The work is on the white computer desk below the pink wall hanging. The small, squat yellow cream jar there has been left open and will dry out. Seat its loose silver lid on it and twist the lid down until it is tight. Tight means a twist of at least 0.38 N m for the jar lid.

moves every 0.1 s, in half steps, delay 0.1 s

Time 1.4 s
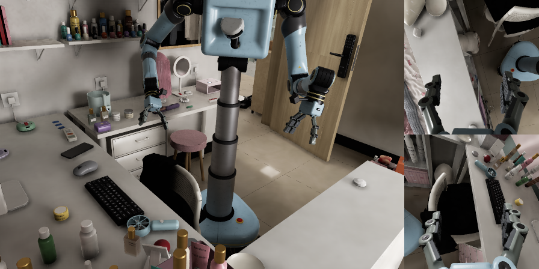C526 R454642552518561423425458449104e433570667 L595621495477595480461510592104e614593581

hold
R503500489499494510500 L497496499
R506500474497484524497 L496492497496500502500
R513500452496474539500 L492488493495502503500
R519498438496464552500 L491486491495502503500
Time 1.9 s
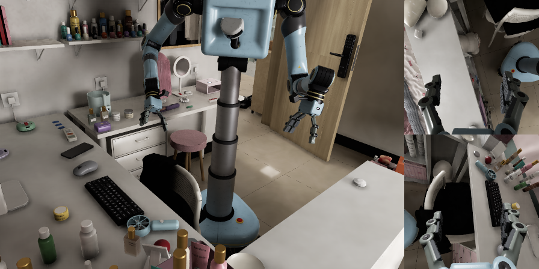C526 R455642549517562423434450445101e435572666 L594620495476595479461511592104e614593581

R525494428496458559500 L488482491493502504500
R527490424496456559497 L486482491493500504500
R531484422496454559500 L487482493493500504500
R535478422497452558500 L486482491493502504500
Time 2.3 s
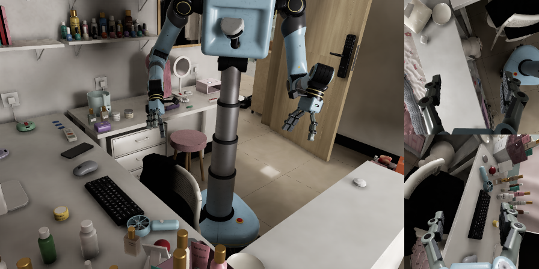C526 R460641535513565425476429434098e446585657 L592617493474593475462514591104e613593580

R540470422498450556500 L489482492493502504500
R544466422497448554496 L489482492493502504500
R546460425497446554500 L487480493491502505500
R547458427498446551500 L487480493491502505500
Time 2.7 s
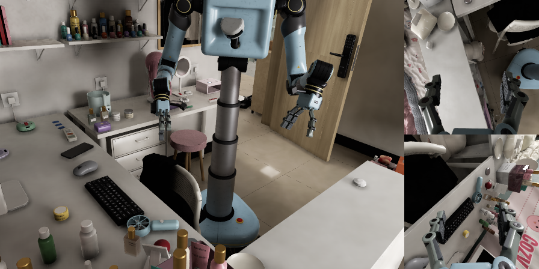C526 R468635519512568428529428437094e459595642 L590613491471591470463518591104e613593580

R545454428498444551500 L487480493493502504500
R545454428497444549497 L487482493493500504500
R543456432497444549500 L487480493493500504500
R542456434496442548500 L488482495493502504500
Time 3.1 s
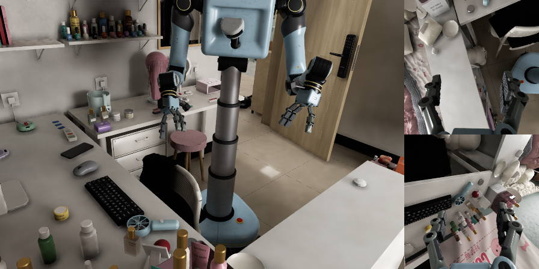C526 R478626504514572432573446458091e471600624 L587609490469588466463522590104e612594580

R538454436496442548500 L488480495493502504500
R538454436496442548496 L487480493493502504500
R537456437495442546500 L487478493493502504500
R536458440495440546500 L488480495493502504500
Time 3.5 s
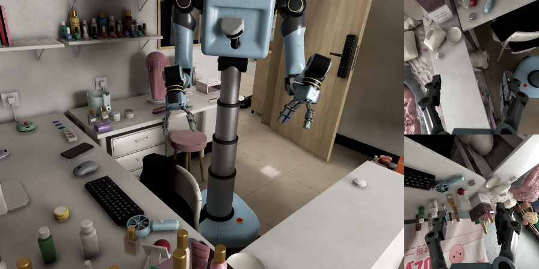C526 R486617491516575436597475495087e481599606 L584605488466586462463525590104e611594580

R532458442495440546500 L488480495494500506500
R530458443495440546497 L488480495494500506500
R529458444493442547500 L488480495491502505500
R527460445492440545500 L488480495491502505500
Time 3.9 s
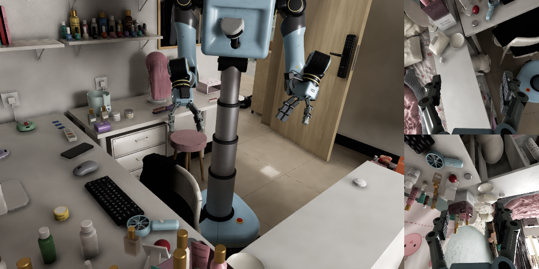C526 R492609479517578440593507536084e487594589 L582602487463583458463528588104e610593579

R525462446494440544500 L488480495493502504500
R521464446495440546497 L488480495493502504500
R518464445495442546500 L486480496493502504500
R515464449495442546500 L486480496494500506500
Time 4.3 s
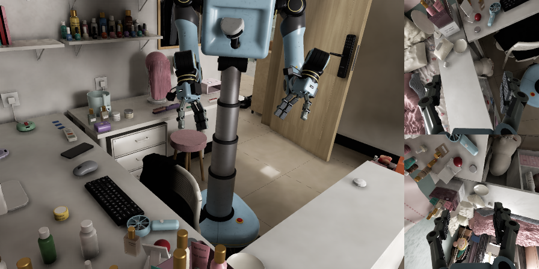C526 R497602468516581444564535569081e491587575 L580598486461580454463532587104e609594579

R512466450495442546500 L488478495494500506500
R507468451495440546500 L488478495491502505500
R506468451498440547500 L488478495491502505500
R502468453498442547496 L487480498494502506500
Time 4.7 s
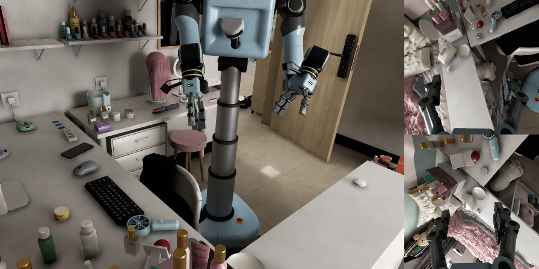C526 R499595457511584447517551585081e493577563 L577594485458576450463535586104e608594579

R501466456498442547500 L489480497494500506500
R500466457500440546495 L489478497493500504500
R500462462501440545500 L487478498493502504500
R499460464501440545500 L486478496494502506500
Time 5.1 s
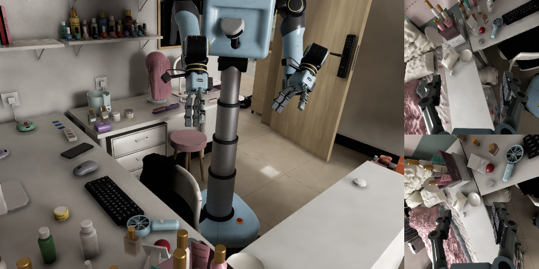C526 R500589448504587451465548581076e494566553 L575589484455572447462538584104e608594579

R498458467501440545500 L489480497494502506500
R499458469504440546497 L489480497492500507500
R499456473506442545500 L488478499491500505500
R498454476508442544500 L488478499493502504500
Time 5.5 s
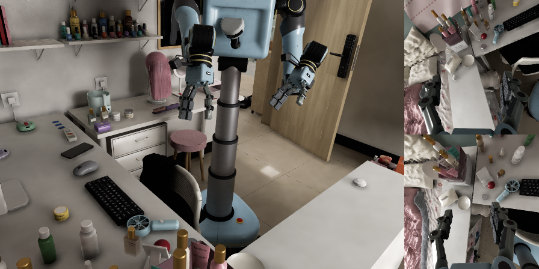C526 R499581441496588453423527557073e494554545 L572586483452568444461541583104e607593578

R496456480506446540500 L490480499493502504500
R496462484506454533500 L492484498496502505500
R498476492505470522500 L496490500497500504500
L498494501
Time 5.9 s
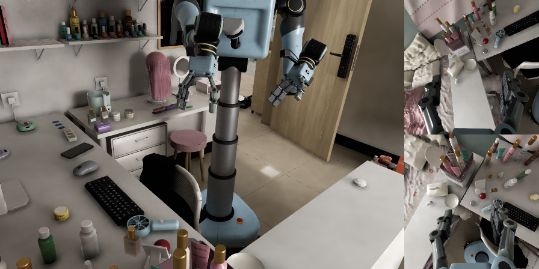C526 R499573437489589455404502527073e495543540 L571582482450564442461543582104e606593578

hold
R498498501
hold
hold
hold
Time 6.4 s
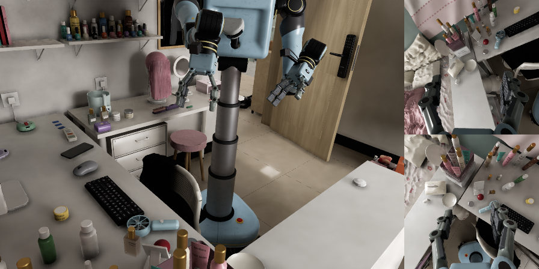C526 R499572437489588455403500525073e495541540 L570582482450564442461543581104e606593578

R501502502 L500500500
R501506502e500508500 L500506500e500506500
R500512500e500516500 L498512501e500514500
R500520500e500524500 L499522503e500522500
R500526500e500530500 L500526500e500528500
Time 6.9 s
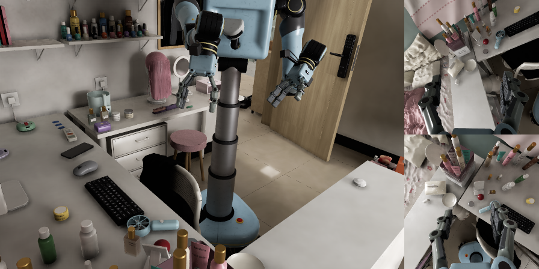C526 R499573437489588455403500525073e495542540 L570583482450564442461543581104e606595578

R501534502e500536500 L500534500e500534500
R501540502e500542500 L500540500e500540500
R500546500e500548500 L501546502e501544502
R498552501e500552500 L501552502e500548504
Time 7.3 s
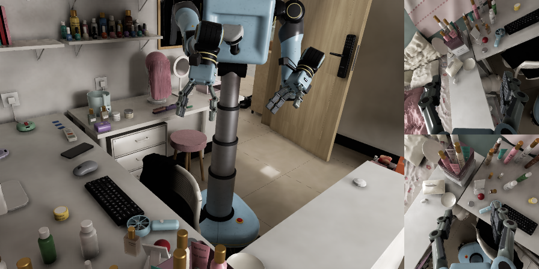C526 R499580437489588455403500525073e495549540 L570590482450564442461543581104e606601578

R498556501e501552502 L501554502e500548504
R500552500e501550502 L498552501e500548504
R500544500e500548500 L498544501e500546500
R501542502e500548500 L500544500e500546500
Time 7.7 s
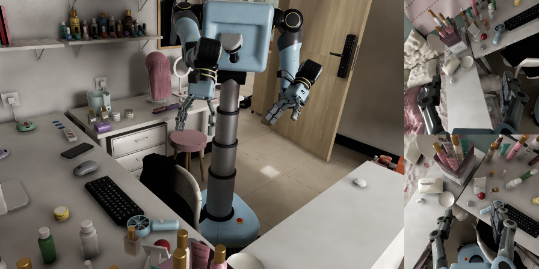C526 R499591437489588455403500525073e495559540 L570601482450564442461543581104e606611579

R501540502e500548500 L501540502e501544497
R501544502e500548500 L501542502e502546499
R500544500e500548500 L500544500e499546498
R500546500e500550500 L500548500e500546500
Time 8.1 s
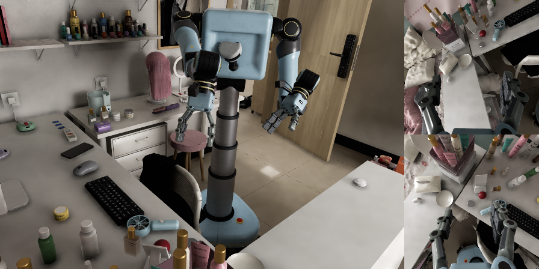C526 R499600437489588455403500525073e495569540 L570610483450564442461543581104e606620579

R500546500e500550500 L498548501e500546500
R500544500e500550500 L499544503e500546500
R501542502e502550499 L501542502e501546497
R500544500e502550499 L500544500e501546497
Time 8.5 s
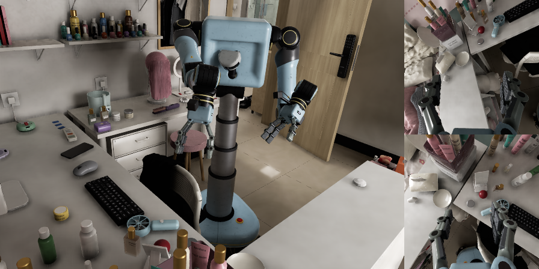C526 R499610437489588455403500525073e495579540 L570619482450564442461543581104e606630579

R501546502e502552499 L500544500e501546497
R498548501e500552500 L498546501e500546500
R498546501e500550500 L501544502e500546500
R498544501e501550497 L501546502e500546500
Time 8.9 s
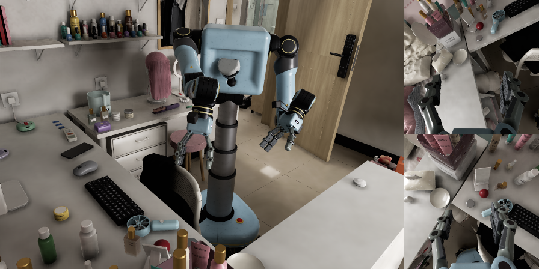C526 R499619437489588455403500525073e496589539 L570628482450564442461543581104e606639579

R501542502e501550497 L500542500e501546497
R501542502e502550499 L500542500e500546496
R500546500e502552499 L498544501e501546497
R500546500e501552497 L499546503e502548499
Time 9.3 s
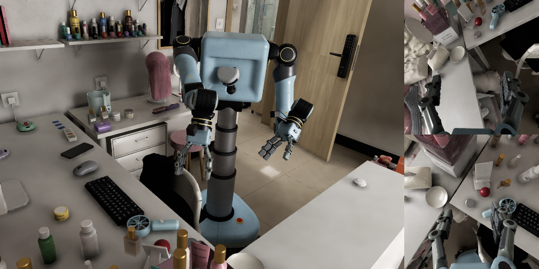C526 R499628437489588455403500525073e496599539 L570637482450564442461543581104e606648578

R501548502e501554497 L499548503e500548500
R501544502e501552497 L501544502e501546497
R501544502e501552497 L500546500e501546497
R500542500e501550497 L500542500e502546495
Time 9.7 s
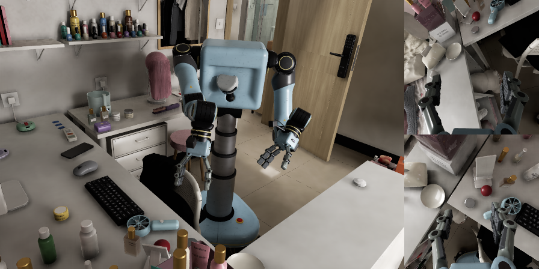C526 R499638437489588455403500525073e496610539 L570647483450564442461543581104e606658579

R500544500e501552497 L500544500e501546497
R500544500e501552497 L500542500e501546497
R501544502e501552497 L500544500e501546497
R501544502e503552496 L501542502e501546497
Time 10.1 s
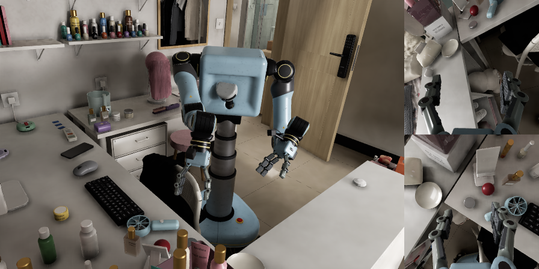C526 R499646437489588455403500525073e496621538 L570656482450564442461543581104e606667578

R500542500e503552496 L501542502e503546496
R498542501e502552495 L498542501e500546496
R498542501e502552495 L498542501e500546496
R500544500e503554496 L500544500e501546497
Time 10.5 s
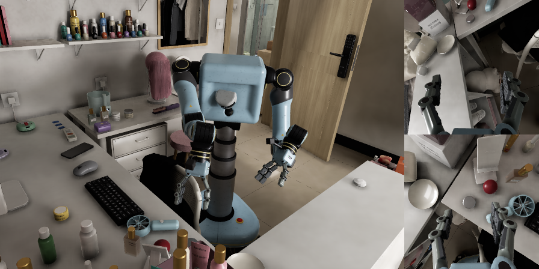C526 R499655437489588455403500525073e497631538 L570665483450564442461543581104e607677578

R500544500e503554496 L501544502e503546496
R500542500e503554496 L500542500e502546495
R498540501e502554495 L500540500e502546495
R501536502e503552494 L500538500e502546492
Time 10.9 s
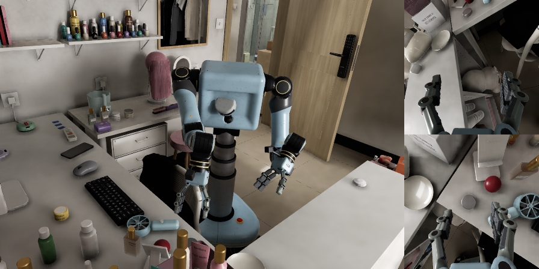C526 R499664437489588455403500525073e497642537 L570674482450564442461543581104e607686577

R501530502e503550494 L501534502e501546490
R500524500e503540494 L499526503e501536490
R500518500e503528496 L498516501e502524495
R500508500e502514499 L500508500e501512497
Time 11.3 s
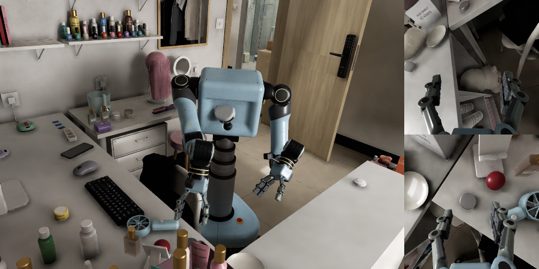C526 R499671437489588455403500525073e498652536 L570681483450564442461543581104e607695576

hold
hold
hold
R500512479500498500495
R501526461500498500491
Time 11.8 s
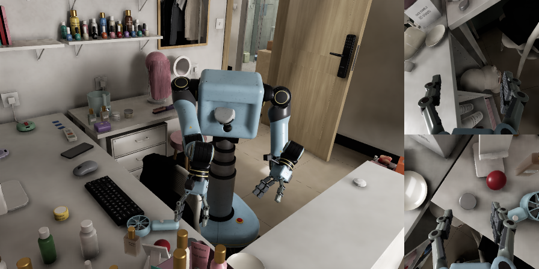C526 R499672437489588455403500525073e498654535 L570681482450564442461543581104e607697575

R500546459
R501558472
R501554488498500501500
R501542497
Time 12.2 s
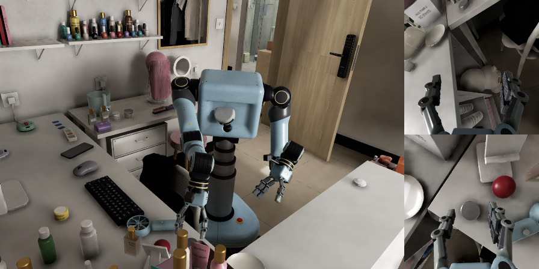C526 R499680430489589455403500524064e496649532 L570682482450564442461543581104e607697575

R501530502
R500520500
hold
hold
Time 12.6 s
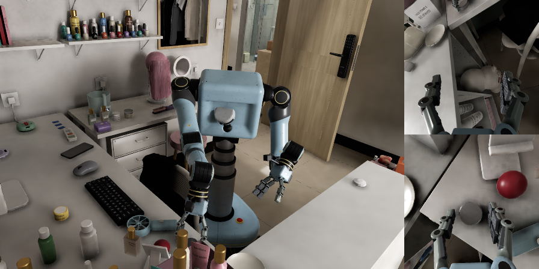C526 R499687429488588454403500524064e496651533 L570682482450564442461543581104e607697575

R500502500500500500460
R500502500500500500460
R502502499500500500460
R504504500499500498460
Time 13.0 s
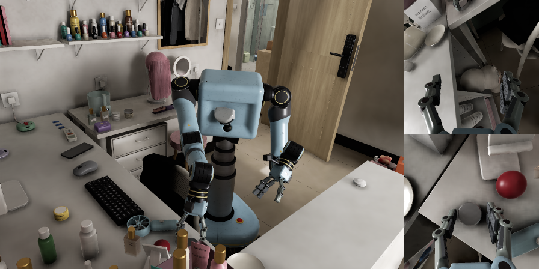C526 R499687429488588454403499524054e496650533 L570682483450564442461543581104e607697575

R503504501499500498490 L500500500
R501504502500500500490
R503504501502500499490
hold
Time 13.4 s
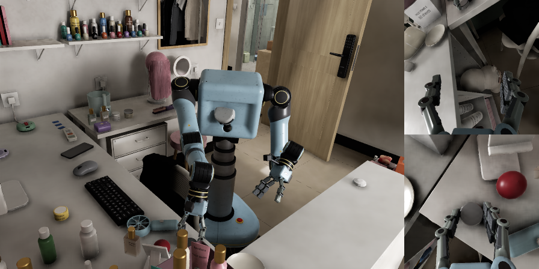C526 R499686429488588454403499524046e496650533 L570682482450564442461543581104e607697575

hold
hold
hold
R505478513
R505450527
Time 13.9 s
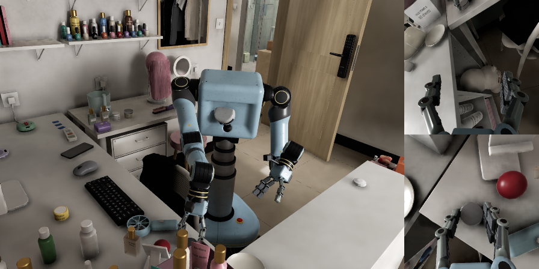C526 R499686429488588454403499524046e496650533 L570682483450564442461543581104e607697575

R488422541499504498500
R460418549498508496500
R421436543497512495500
R393456533499516494500
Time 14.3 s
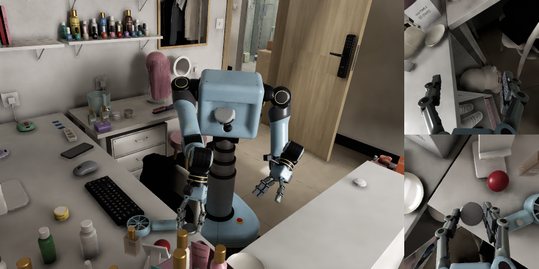C526 R497674436488588454404501526046e497655536 L570682482449564442461543581104e607697575

R379468529497518495500
R377470530495518496500
R377476533496516497500
R374484532499516498500
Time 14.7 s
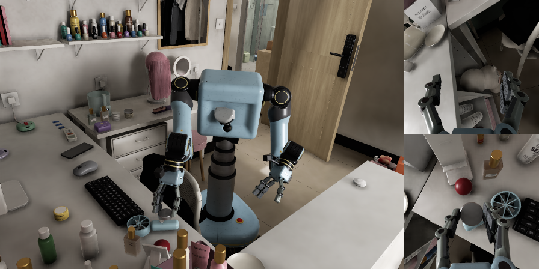C526 R475666443487587452407506537046e484660537 L570682482449564442461543581104e607697575

R373492530501514502500
R374500527501514502500
R374506527502514504500
R374510527502514504500
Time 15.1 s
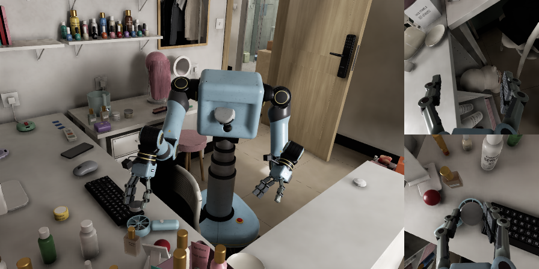C526 R449665448482587454411506546046e466662539 L570682482449564442461543581104e607697575

R376514526505514504500
R376516528505516504500
R377514530505516504500
R378512534504516503500
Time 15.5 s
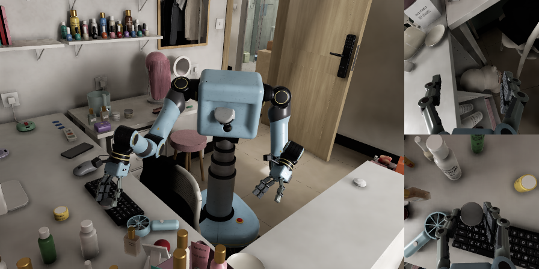C526 R424668453476588458416503554046e450661543 L570682482449564442461543581104e607697575

R379508541504516503500
R384506542501516502500
R401504540501514502500
R422502533501512502500
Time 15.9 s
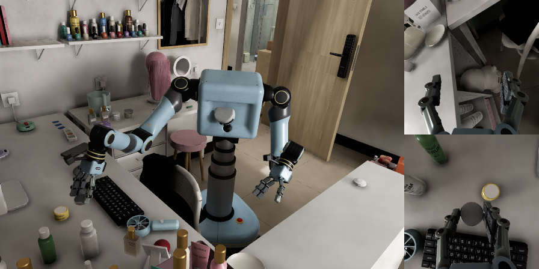C526 R400670461471588463423501563046e436657549 L570682482449564442461543581104e607697575

R456498519
R484498509
hold
hold
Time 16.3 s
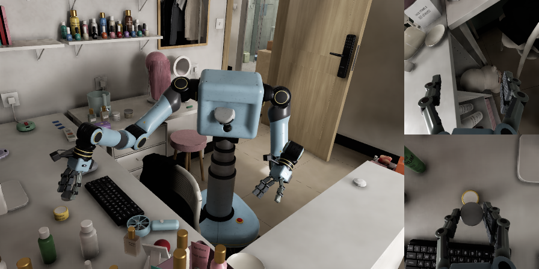C526 R389670465468588465426500567046e431656552 L570682482450564442461543581104e607697575

hold
R490508485
R478518471
R472526465
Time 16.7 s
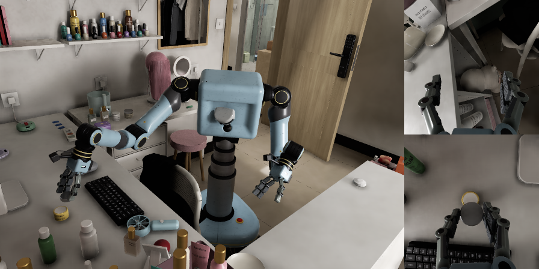C526 R388671463468588465426500567046e431655551 L570682483450564442461543581104e607697575

R474528469
R485524481
R495518491
R500512500
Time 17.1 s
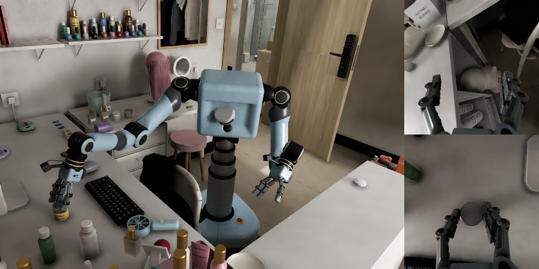C526 R383677458468588466426500567046e433650547 L570682482450564442461543581104e607697575

R501512502
R499514503500502500500
R498520501500506500500
R500522500502518499500
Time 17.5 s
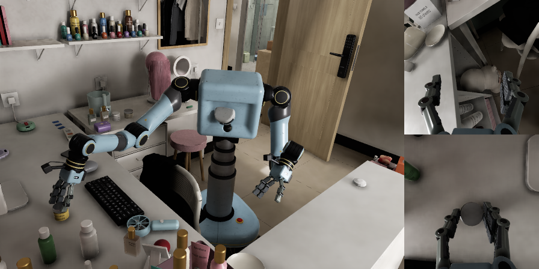C526 R384678458467588465426500568046e433651547 L570682483450564442461543581104e607697575

R500522500501530497500
R500522500501538497500
R500522500501538497500
R500522500503534496500
